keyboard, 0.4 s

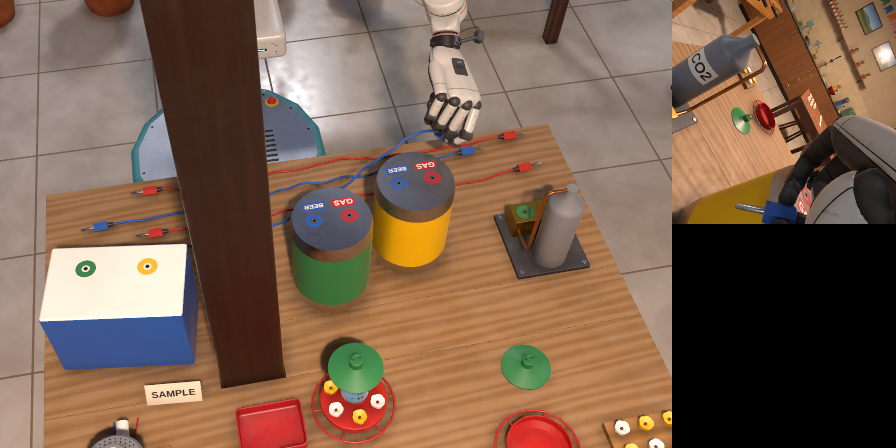R 240 1326 1240, -31 88 -37, 43 -22 -88, 6, tips 24 45 155, 27 81 156, 9 65 87, -15 62 78, -32 60 70. Base. Camera 1563, 1 79 61, 100 -1 0

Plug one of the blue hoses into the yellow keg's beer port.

> a22 r37 s20 k4 q2 j9 x6 thumb 2 10 -6 index 2 -10 -7 middle 0 -1 1 ring 0 0 2 little 0 -1 1
